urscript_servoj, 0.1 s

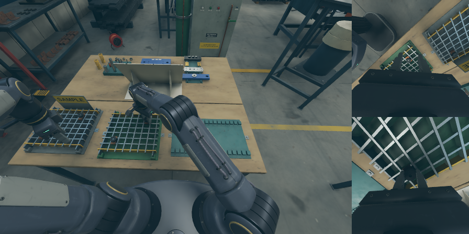R joints -46 80 -17 45 2 68 71, 516 191 64, 0 0 -100, 51 86 0, 30. L joints 62 -6 25 106 -14 68 -78, 290 444 258, 0 0 -100, 71 70 0, 41. Torso joints 523. Base. Camera 46 5 724, 60 2 -80, 3 -100 0
servoj([-0.7964, 1.4031, -0.2920, 0.7910, 0.0275, 1.1878, 1.2373]) # right
rq_move(186) # right
servoj([1.0842, -0.1115, 0.4429, 1.8460, -0.2477, 1.1888, -1.3608]) # left
rq_move(161) # left
set_torso([0.523])
set_base([0.000, 0.000, 0.0000])

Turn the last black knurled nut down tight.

servoj([-0.8239, 1.4136, -0.3699, 0.7886, 0.1123, 1.1929, 1.6566]) # right
rq_move(253) # right
set_base([0.000, 0.000, -0.0002])
